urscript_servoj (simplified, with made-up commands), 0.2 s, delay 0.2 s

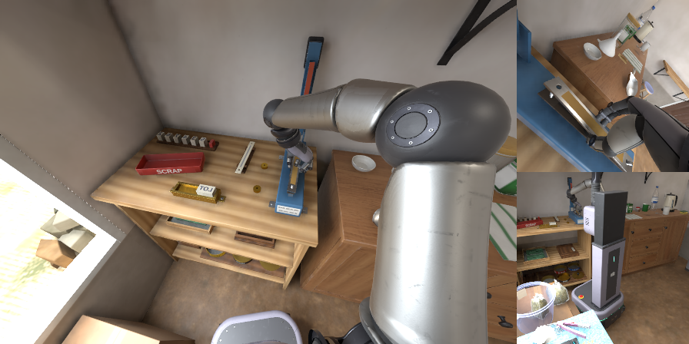R joints 143 10 21 86 -46 -83 144, 513 -180 894, 13 10 -99, -37 -92 -14, 22, tips 13 22 104, 20 56 105, 6 56 105, -8 34 49. Torso joints 609. Base. Head -7 46. Camera 131 -11 1283, 69 -8 -72, -12 -99 0
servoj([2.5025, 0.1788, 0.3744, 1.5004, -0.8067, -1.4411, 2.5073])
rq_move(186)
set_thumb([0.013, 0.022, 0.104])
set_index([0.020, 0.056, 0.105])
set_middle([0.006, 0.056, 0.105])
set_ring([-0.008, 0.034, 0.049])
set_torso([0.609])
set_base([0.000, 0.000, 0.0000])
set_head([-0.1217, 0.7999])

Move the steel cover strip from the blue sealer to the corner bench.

servoj([2.4768, 0.1105, 0.3696, 1.4636, -0.8257, -1.4945, 2.4871])
rq_move(232)
set_thumb([0.014, 0.032, 0.101])
set_index([0.019, 0.050, 0.103])
set_middle([0.005, 0.052, 0.103])
set_ring([-0.008, 0.034, 0.048])
set_base([0.000, 0.000, 0.0005])
set_head([-0.1229, 0.7993])
